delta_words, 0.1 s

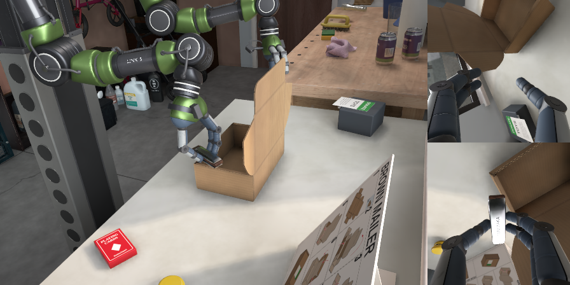R -58 460 777, 26 97 -4, 76 -17 63, 22, tips 0 -21 145, 12 19 146, -12 18 147. L 171 407 1108, 11 61 -78, -8 79 61, 60, tips 0 39 146, 12 -38 147, -12 -38 147. Base. Camera 607, -4 49 87, 100 8 0

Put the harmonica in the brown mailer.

R right 34 down 14 away 54 tipnear 1 ccw 12 tipleft 2 close 15t500514495i500489496m500488496 L right 0 open 1t500500500i500500500m500500500 B500500500
